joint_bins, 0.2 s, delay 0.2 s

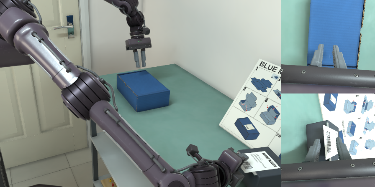R joints 45 55 -103 20 52 40 39, 605 -600 932, 90 31 -30, 34 -7 94, 35. L joints 103 22 -122 74 -47 31 61, 594 63 989, 0 -37 -93, -100 0 0, 20. Torso joints 796. Base. Camera 71 -1030 1470, 39 80 -46, 91 -42 4

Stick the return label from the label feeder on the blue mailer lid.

128 128 128 128 128 128 128 0 128 128 128 128 128 128 128 46 128 128 128 128
